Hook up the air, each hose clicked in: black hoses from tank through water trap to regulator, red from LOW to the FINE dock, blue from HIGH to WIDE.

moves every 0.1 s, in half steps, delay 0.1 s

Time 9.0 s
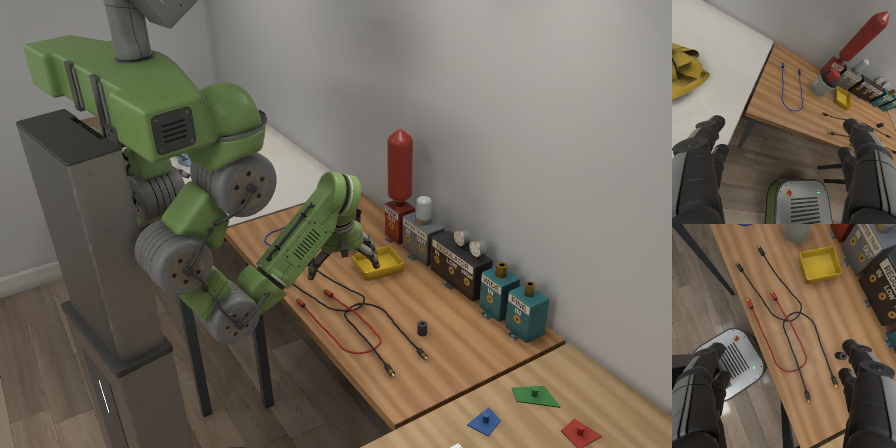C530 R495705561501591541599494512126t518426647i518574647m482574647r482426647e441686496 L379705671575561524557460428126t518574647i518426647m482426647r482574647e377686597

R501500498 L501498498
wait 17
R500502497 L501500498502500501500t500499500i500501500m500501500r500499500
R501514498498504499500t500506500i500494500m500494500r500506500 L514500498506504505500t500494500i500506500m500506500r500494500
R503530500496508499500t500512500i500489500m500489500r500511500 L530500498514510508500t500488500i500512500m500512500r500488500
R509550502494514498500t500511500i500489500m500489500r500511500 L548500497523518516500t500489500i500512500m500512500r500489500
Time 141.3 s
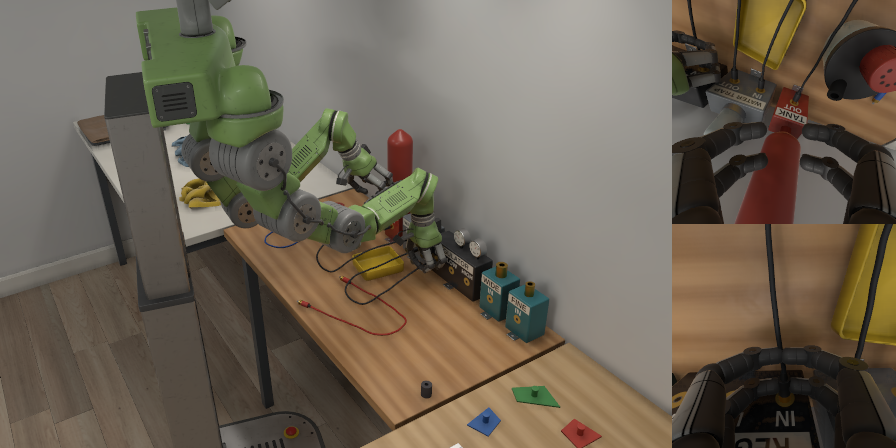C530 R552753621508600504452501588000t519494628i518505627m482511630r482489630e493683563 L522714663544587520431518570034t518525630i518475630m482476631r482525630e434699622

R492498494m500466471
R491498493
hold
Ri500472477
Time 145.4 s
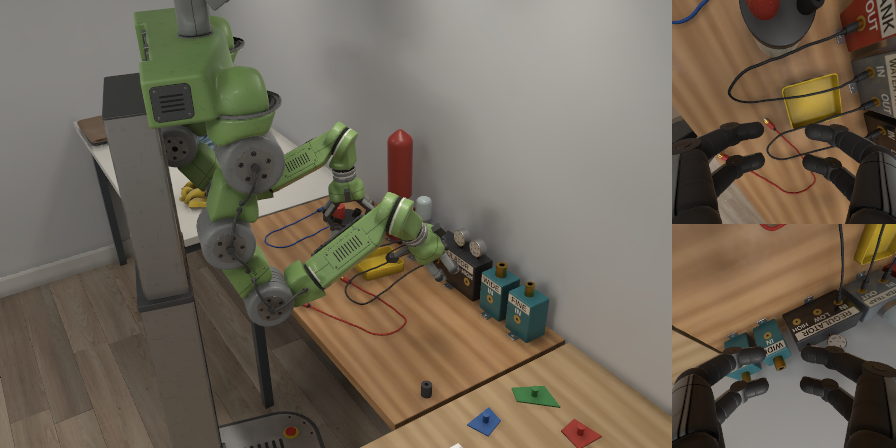C530 R555714571551576541476467591033t519475631i518525631m482524631r482475630e456699525 L501725631507600502600493500039t518528630i518472631m482472631r482528630e424685620

L467498448502564504500
L467500451502564504500
L467500451500564503500
L467500451500564503500
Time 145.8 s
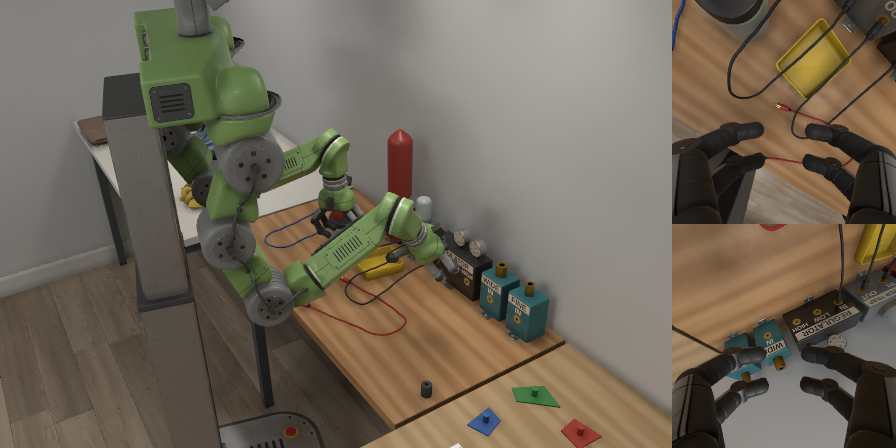C530 R555714571551576541476467591033t519475631i518525631m482524631r482475630e456699525 L495725620506600502588496453039t518528630i518472631m482472631r482528630e417682621

Re500498500 L467500451500564503500e483504515
L469500452500564503500e488508516
L471502456500564503500e490502515
L473504460500564503500e493502515
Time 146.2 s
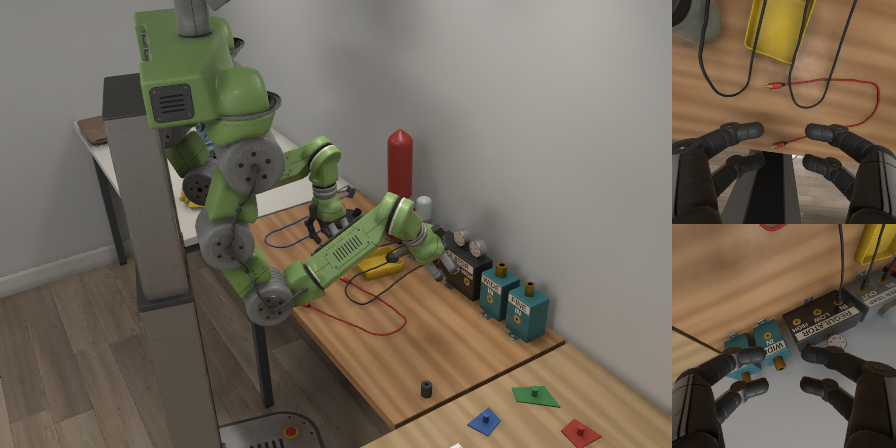C530 R555714571551576541476467591033t519475631i518525631m482524631r482475630e456699525 L488725609504600500556498417039t518528630i518472631m482472631r482528630e413682624

L476508463500564503500e496502515
Re500498500 L478508467502564501500e500506513
L481510469502564501500e501506511
L481512472500564503500e501502511
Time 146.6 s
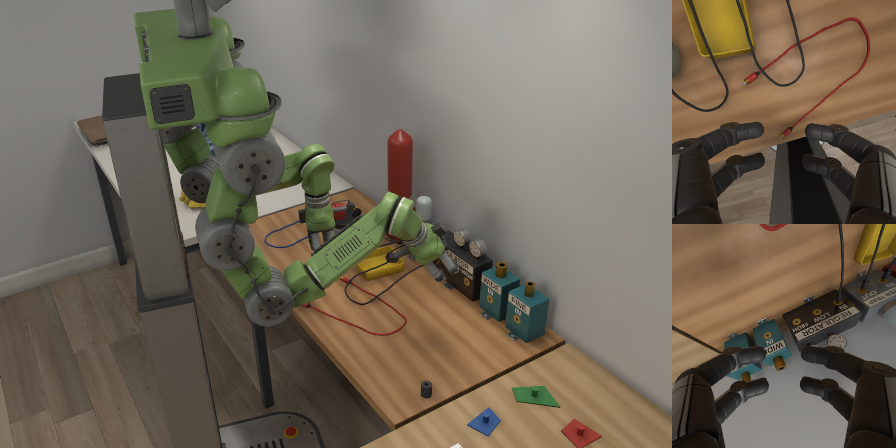C530 R555714571551576541476467591033t519475631i518525631m482524631r482475630e456699525 L483726601503600500510500401039t518528630i518472631m482472631r482528630e412682628

L483512474500562503500e501496508
L485516478500556503500e501500508
L486522482499550502500
L491528485499536502500
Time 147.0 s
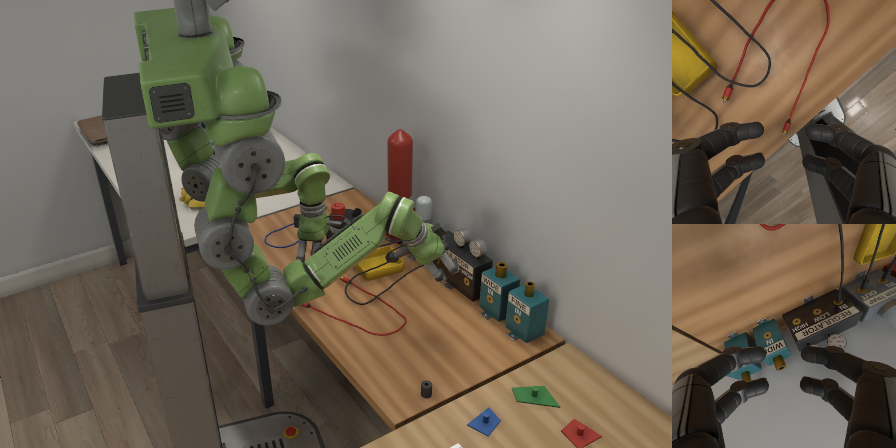C530 R555714571551576541476467591033t519475631i518525631m482524631r482475630e456699525 L479729595501600500465501406039t518528630i518472631m482472631r482528630e412682630

L495532491500518500500
L497528498
hold
hold
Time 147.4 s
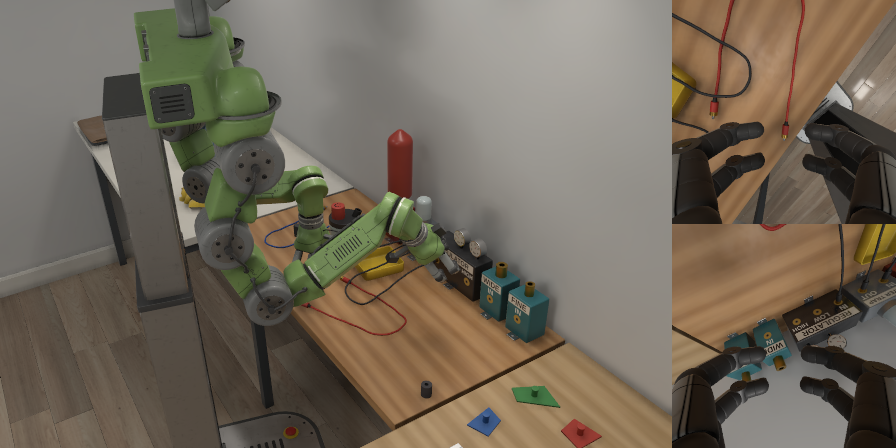C530 R555714571551576541476467591033t519475631i518525631m482524631r482475630e456699525 L478736593500600500449500414039t518528630i518472631m482472631r482528630e412684631

hold
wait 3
R499500502 L499500502
hold
hold
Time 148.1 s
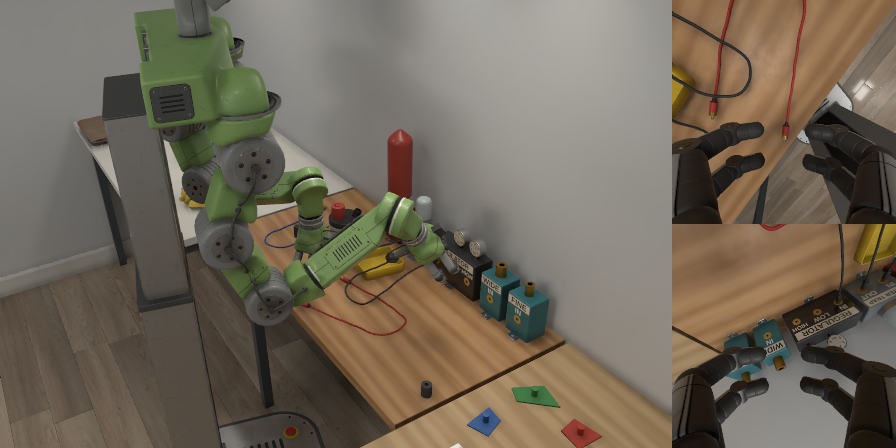C530 R555714571551576541476467591033t519475631i518525631m482524631r482475630e456699525 L478736594500600500450500414039t518528630i518472631m482472631r482528630e412684631

L500500500
hold
R500500497 L498502499
R501500486499502502500 L496516499500502500500
R502498468499506502500 L492530501500504500500
R503498448499512504500e496498499 L489540501500506500500e492522507
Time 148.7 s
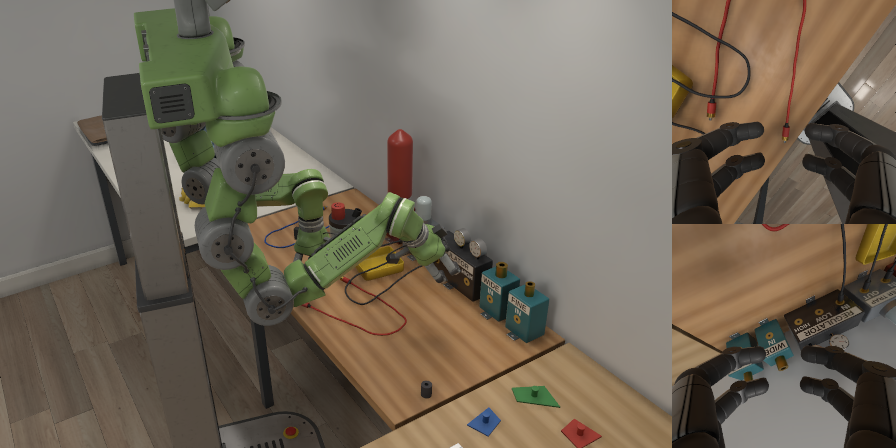C530 R555715569551576540477467591033t519475631i518525631m482524631r482475630e456699525 L478738594500600500449500414039t518528630i518472631m482472631r482528630e412685631

R503498431499516504500 L489542501500506500500
R508498412498522506500 L490544500500506500500
R511498399497526508500 L489542501500506500500
R510500393497530508500 L490540500500506500500
